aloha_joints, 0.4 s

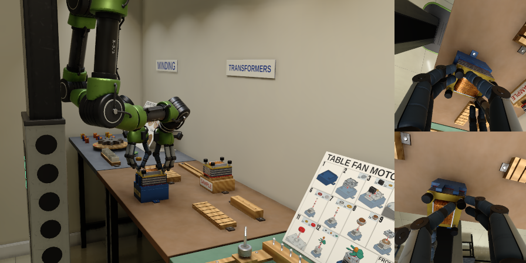R joints -27 -15 106 39 -87 101, 303 -29 949, -4 -3 -100, 30 -96 2, 17, tips 0 -18 146, 12 16 147, -12 16 147. L joints -68 -26 114 -39 -85 -89, 226 34 949, 0 -6 -100, 95 32 -2, 16, tips 0 19 146, 12 -16 147, -12 -15 147. Torso joints 833. Base. Camera -216 -1375 1340, 44 88 -17, 90 -44 2
[-1.195, -0.450, 1.993, -0.680, -1.475, -1.556, 0.13, 0.000, 0.019, 0.146, 0.012, -0.016, 0.147, -0.012, -0.015, 0.147, -0.478, -0.259, 1.855, 0.679, -1.514, 1.754, 0.13, 0.000, -0.018, 0.146, 0.012, 0.016, 0.147, -0.012, 0.016, 0.147, 0.833, 0.000, 0.000, 0.000]

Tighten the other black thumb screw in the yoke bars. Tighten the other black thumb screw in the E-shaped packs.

[-1.185, -0.331, 1.909, -0.618, -1.915, -1.052, 0.00, 0.000, 0.013, 0.146, 0.012, -0.011, 0.147, -0.012, -0.009, 0.147, -0.519, -0.143, 1.752, 0.635, -1.920, 1.271, 0.04, 0.000, -0.012, 0.146, 0.012, 0.010, 0.147, -0.012, 0.010, 0.147, 0.833, 0.000, 0.000, 0.000]
